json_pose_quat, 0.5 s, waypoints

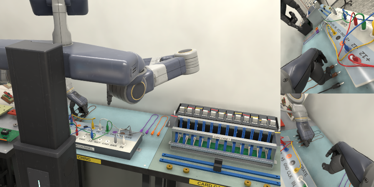R 440 26 158, -8 16 -98, 88 47 0, 12, tips 15 27 124, 15 66 125, 6 43 74, -10 41 66, -21 39 59. L 443 199 34, 0 2 -100, -4 100 2, 6, tips 18 -32 107, 18 -62 108, 7 -44 74, -10 -40 66, -22 -39 59. Base. Camera -829 -551 787, 88 28 -39, 31 -95 1
{"right": {"position": [0.440, 0.026, 0.158], "rotation": [0.076, -0.512, -0.854, -0.048], "gripper": 0.012, "thumb": [0.015, 0.027, 0.124], "index": [0.015, 0.066, 0.125], "middle": [0.006, 0.043, 0.074], "ring": [-0.010, 0.041, 0.066], "little": [-0.021, 0.039, 0.059]}, "left": {"position": [0.443, 0.199, 0.034], "rotation": [0.001, 0.020, -1.000, -0.009], "gripper": 0.006, "thumb": [0.018, -0.032, 0.107], "index": [0.018, -0.062, 0.108], "middle": [0.007, -0.044, 0.074], "ring": [-0.010, -0.040, 0.066], "little": [-0.022, -0.039, 0.059]}, "base": [0.000, 0.000, 0.000]}

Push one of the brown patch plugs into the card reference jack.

{"right": {"little": [-0.022, 0.039, 0.059]}, "left": {"position": [0.424, 0.199, -0.001], "rotation": [0.000, 0.012, -1.000, -0.025], "index": [0.018, -0.062, 0.109], "middle": [0.007, -0.044, 0.073], "little": [-0.021, -0.038, 0.059]}}
